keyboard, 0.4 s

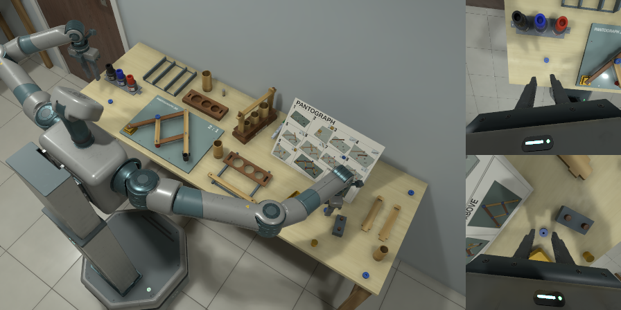R 399 1502 734, 0 100 0, -7 0 -100, 44. L -650 1330 1329, 0 100 0, 94 0 -34, 36. Base. Camera 1534, 0 83 55, 100 0 0

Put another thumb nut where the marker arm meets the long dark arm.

R> d1 f11 e2
